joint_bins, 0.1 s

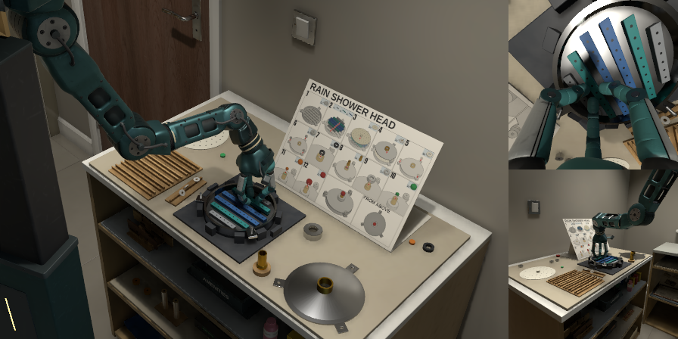R joints 34 20 70 -31 -66 -127, 419 -296 54, -5 2 -100, -16 99 2, 16, tips 0 -15 152, 16 9 153, -13 8 152. Torso joints 797. Base. Camera -820 -784 1171, 74 29 -61, 39 -92 3

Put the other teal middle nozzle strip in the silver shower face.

128 128 128 128 128 128 2 128 127 128 129 128 128 127 128 128 128 128 128 128
